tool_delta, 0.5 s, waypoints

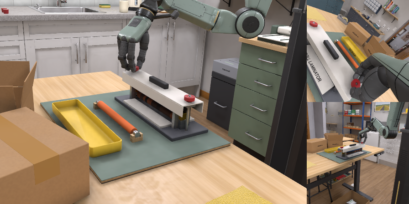R -49 289 1090, -1 100 0, -58 -1 -81, 23, tips 21 34 148, 31 75 149, 8 76 149, -13 52 68. Base. Camera 421, 2 36 93, 100 -5 0

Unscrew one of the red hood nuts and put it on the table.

R501499500501501572511t499495500i500509500m500507500r500499503 B500500500
